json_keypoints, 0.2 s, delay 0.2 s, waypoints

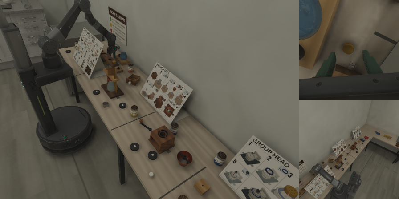R 612 -66 55, 0 0 -100, -93 -36 0, 56. Base. Camera -330 -1575 982, 55 54 -64, 74 -67 7
{"arm": {"points": [612.0, -66.0, 175.5, 647.5, -51.9, 55.5, 576.4, -79.4, 55.5]}, "base": [0.0, 0.0, 0.000]}

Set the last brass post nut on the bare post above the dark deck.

{"arm": {"points": [613.1, -67.5, 137.3, 649.4, -53.8, 17.6, 578.4, -81.4, 17.1]}, "base": [0.2, 0.4, 0.000]}
